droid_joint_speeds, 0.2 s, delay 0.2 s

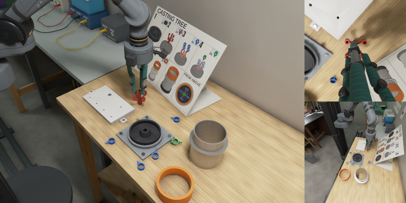R joints 24 16 42 95 -13 52 129, 507 -326 933, -1 1 -100, 6 100 1, 29. Torso joints 804. Base. Camera 6 -960 1575, 50 56 -66, 75 -66 1

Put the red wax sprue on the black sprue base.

[-0.01, 0.02, 0.04, 0.03, 0.02, -0.08, 0.02, 0.78, 0.000, 0.000, 0.000, 0.00]
